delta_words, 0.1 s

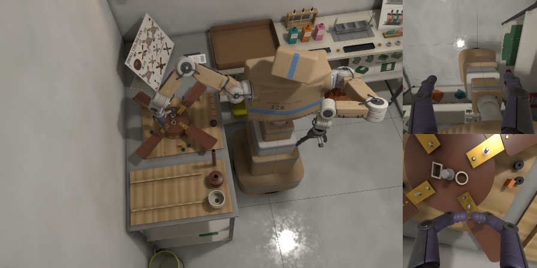R -324 1641 897, 0 100 0, 35 0 -94, 5, tips 0 -12 130, 0 10 130. L 482 1602 749, 0 100 0, -99 0 -11, 126, tips 0 75 146, 0 -74 147. Base. Camera 1754, -6 89 45, 100 7 0

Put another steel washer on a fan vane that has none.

R down 10 away 2 ccw 1 close 5t500503499i500494497 L right 0 B500500500
